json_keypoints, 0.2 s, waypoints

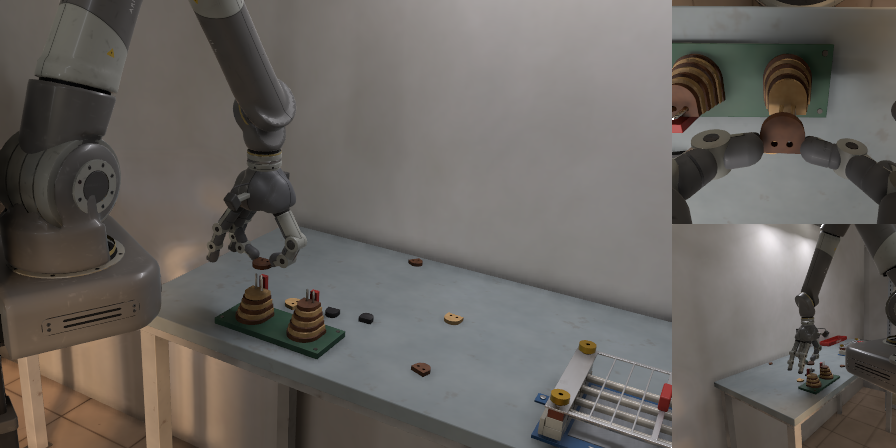R 430 142 116, 1 0 -100, -40 92 0, 27, tips 0 -28 158, 30 95 176, 0 23 161, -30 96 175. Base. Camera -145 -922 638, 53 77 -35, 83 -55 5
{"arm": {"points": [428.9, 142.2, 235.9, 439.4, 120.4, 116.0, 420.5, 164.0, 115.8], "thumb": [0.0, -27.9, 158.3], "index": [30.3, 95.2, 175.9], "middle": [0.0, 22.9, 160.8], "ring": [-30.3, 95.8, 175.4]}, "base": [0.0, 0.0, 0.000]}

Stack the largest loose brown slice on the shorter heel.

{"arm": {"points": [417.2, 142.0, 224.8, 424.4, 127.0, 104.9, 410.2, 156.3, 104.8], "thumb": [0.0, -17.0, 153.2], "index": [30.3, 95.0, 176.0], "middle": [0.0, 5.9, 152.7], "ring": [-30.3, 95.4, 175.6]}}
